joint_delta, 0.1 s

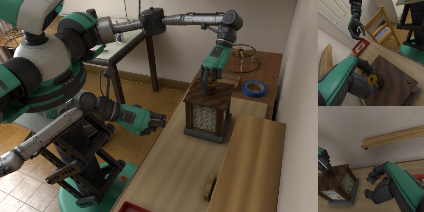R joints 82 56 -78 133 -144 56 -59, 483 -14 1033, 20 74 -64, 97 -26 1, 20, tips 15 30 124, 24 64 125, 7 64 125, -10 40 66, -22 39 59. L joints 102 34 -87 47 126 -98 -90, 583 221 1030, 1 -1 -100, 31 95 -1, 25, tips 16 -28 124, 23 -67 125, 6 -68 125, -10 -43 56, -22 -42 50. Torso joints 244. Base. Camera 771 -498 1533, -39 67 -63, 90 43 -10

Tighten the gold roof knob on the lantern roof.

R500499500500500500500501t500500500i500499500m500499500r500500500l500500500 L500475501463494470459501t500501500i500499500m500499500r500500500l500500500 B500500500
